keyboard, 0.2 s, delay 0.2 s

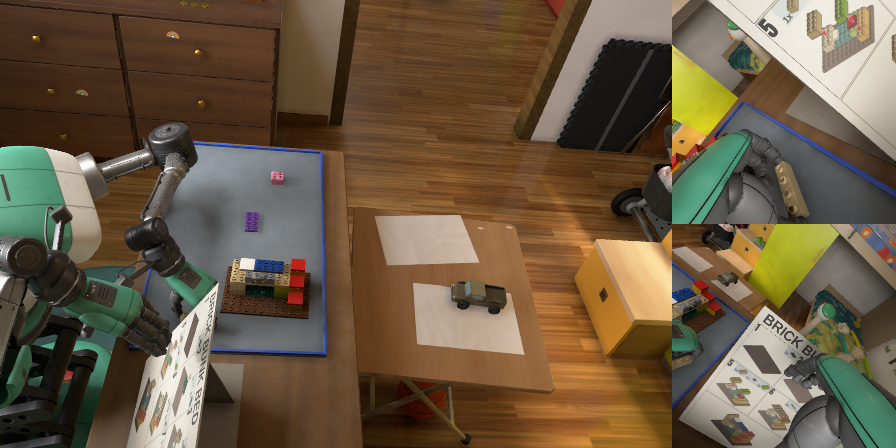R -240 789 504, 0 100 0, 100 0 3, 96, tips 15 -12 123, 21 106 124, 4 106 125, -13 107 122, -28 104 102. L -178 1018 693, -1 100 0, -93 -1 38, 40, tips 15 -8 124, 15 -84 125, 6 -43 74, -10 -40 66, -21 -39 59. Base. Camera 1821, 8 71 70, 99 -11 0

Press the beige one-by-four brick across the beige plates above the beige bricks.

L> a1 r4 x16 thumb 0 -2 0 index 0 2 0 middle 0 0 -3 ring 0 0 -2 little 0 -1 -1
